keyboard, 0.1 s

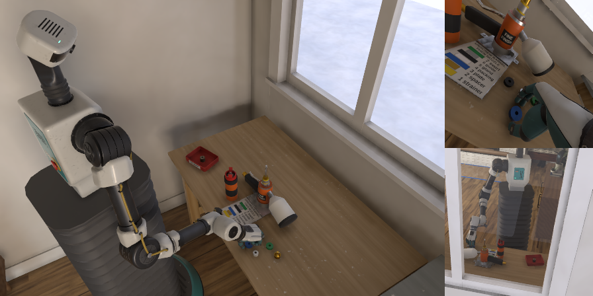R 45 1198 774, 0 100 0, 87 0 49, 43, tips 15 18 124, 24 76 125, 6 76 125, -10 40 66, -21 40 59. Base. Camera 1213, -3 66 75, 100 5 0

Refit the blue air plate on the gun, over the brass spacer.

> x17 thumb 0 -4 0 index 0 4 0 middle 0 4 0
